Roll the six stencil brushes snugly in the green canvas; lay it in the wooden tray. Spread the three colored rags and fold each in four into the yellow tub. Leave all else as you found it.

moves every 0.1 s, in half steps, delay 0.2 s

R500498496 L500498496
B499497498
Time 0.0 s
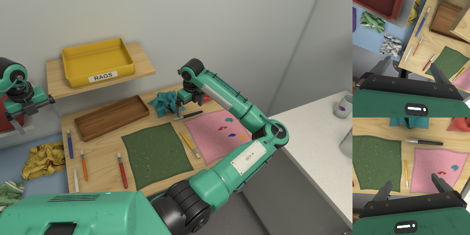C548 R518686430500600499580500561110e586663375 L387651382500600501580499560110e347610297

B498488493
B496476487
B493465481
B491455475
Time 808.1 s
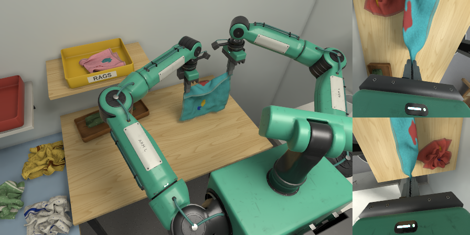C548 R564663467500600500461500592002e650630439 L515672448500600500538500407002e457625375

hold
hold
R498498496
R496498496 L496500496
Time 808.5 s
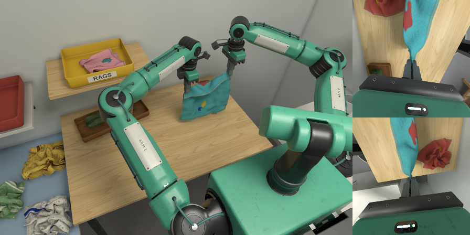C548 R564663467500600500461500592002e650630439 L515672448500600500538500407002e457625375

R496498496
hold
hold
hold
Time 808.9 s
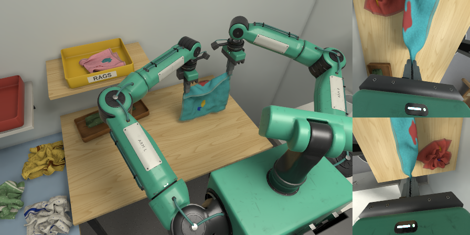C548 R564663467500600500461500592002e650630439 L515672448500600500538500407002e456625375

hold
R500506496 L494504494
R502516494 L490512491
R502526492500502500500 L485520489498498498500
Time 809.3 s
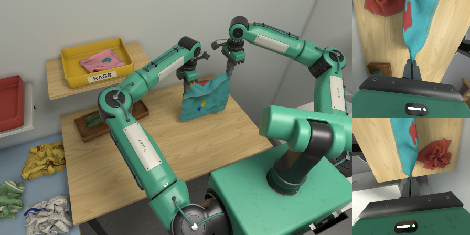C548 R564663467500600500461500592002e650630439 L515673448500600500538500407002e456625375

R503530488 L487524485
R505530482 L493526482
R509528478 L497524480
R509526474e512510499 L503522478
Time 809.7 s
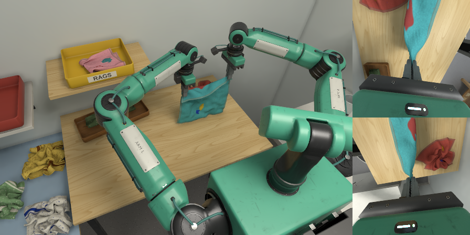C548 R565670466500600500462500592002e652633440 L512677445501600500539499408002e453627374

R509524470e516506497 L507524474
R510524467 L509524472
R509524470 L509524470
R509524472 L509524472
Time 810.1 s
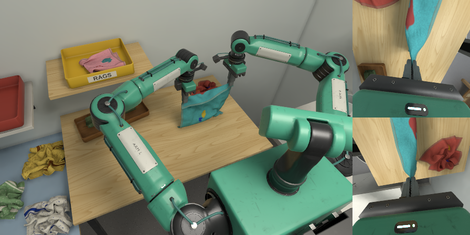C548 R567676460500600500462500592002e656635439 L513683441500600500539500408002e450630373

R509524472 L509522472e494504496
R509524472 L509522472
R511522471 L507520474
R511524471 L507522474
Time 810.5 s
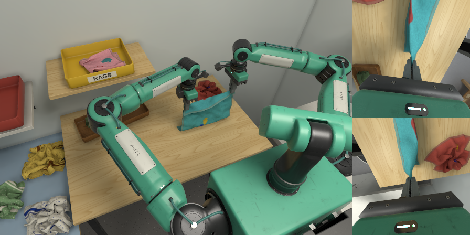C548 R569681454500600500462500592002e659638439 L515688435500600500539500408002e448631371

R509524472 L509522474
R509524472 L509524474
R511522471 L509524476
R511522469 L509522474
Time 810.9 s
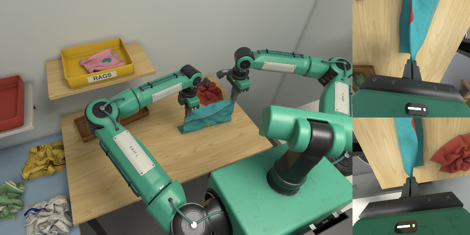C548 R571687449500600500462500592002e662640438 L517694430500600500539500408002e446633370

R511522469 L509522474
R509522470e510506498 L507522474
R509522472e510506498 L509522474
R511522471e510510498 L509520474
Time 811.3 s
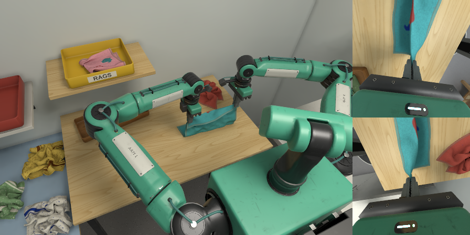C548 R573692443500600500462500592002e665643437 L519699425500600500539500408002e444635370

R511522469e510510498 L509520474
R511518471 L509520474
R509516474 L509518476e502502502
R507514478 L507514482
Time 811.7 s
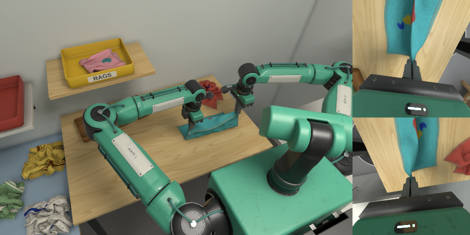C548 R576697437500600500462500592002e668644436 L521704420500600500539500408002e443637369

R505510484 L505508486
hold
L500500496
hold
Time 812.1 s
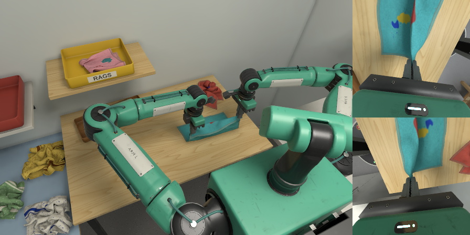C548 R577700433500600500462500592002e670646436 L522707416500600500539500408002e443637369

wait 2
R502504492498500500500 L500502494498500500500
R503510488496500498500 L501506488496500498500
R507516484494500498500 L503510484494500496500
R507518480492500496500 L505512482492500496500
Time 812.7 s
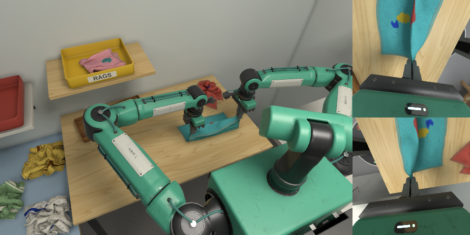C548 R577701433500600499462501592002e670646436 L522707416500600499539499408002e443638369

R509522478492500496500 L505514480490500496500
R509522478492500496500 L505514480490500496500
R509522478492500496500 L505514482490500496500
R507522480492500496500 L505514482492500496500
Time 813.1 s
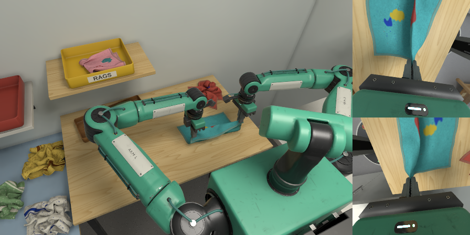C548 R579705429502600494462506592002e670648436 L523710413503600493538493408002e443640370

R507522480490500496500 L505516482492500494500
R507522478490500496500 L505516482492500494500
R507522478492500496500 L503516482492500496500
R509522480 L503516482494500498500
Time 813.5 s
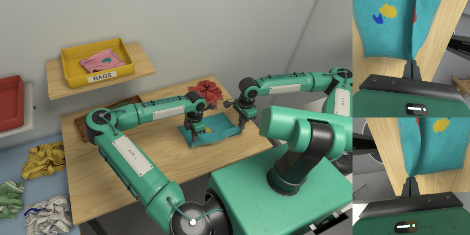C548 R581710425505599487462514592002e670651436 L525714409506599486538485409002e442644370

R509522480496500498500e502508500 L505516482496500498500
R507522478e500504500 L505516484496500498500
R507524478496500498500 L505516484496500498500
R507522480 L505518484496500498500
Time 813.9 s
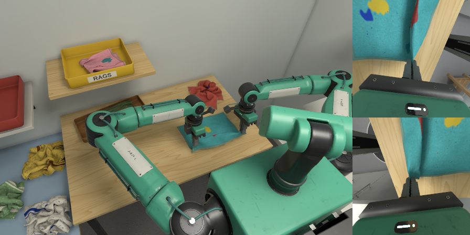C548 R582715421507598483462519591002e671654436 L526717406508598481538480410002e442647370

R507522482496500498500 L505516484500500500500e500504502
R507524480 L505518484504500502500e504500504
R505522482506500504500 L505516486510500504500
R503520484514500507500 L503516486514500505500
